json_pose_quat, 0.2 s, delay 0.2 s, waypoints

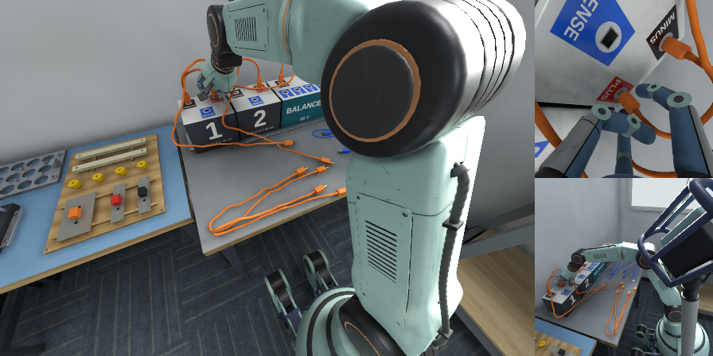R 676 102 143, 62 15 -77, 75 18 64, 38, tips 0 29 102, 23 13 147, -23 14 147. Base. Camera 86 180 448, 54 -24 -81, -41 -91 0
{"arm": {"position": [0.676, 0.102, 0.143], "rotation": [0.209, 0.583, 0.739, 0.266], "gripper": 0.038, "thumb": [0.000, 0.029, 0.102], "index": [0.023, 0.013, 0.147], "middle": [-0.023, 0.014, 0.147]}, "base": [0.000, 0.000, 0.000]}

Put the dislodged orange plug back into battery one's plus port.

{"arm": {"position": [0.680, 0.104, 0.165], "rotation": [0.167, 0.646, 0.720, 0.188], "index": [0.025, 0.012, 0.147], "middle": [-0.023, 0.013, 0.147]}}
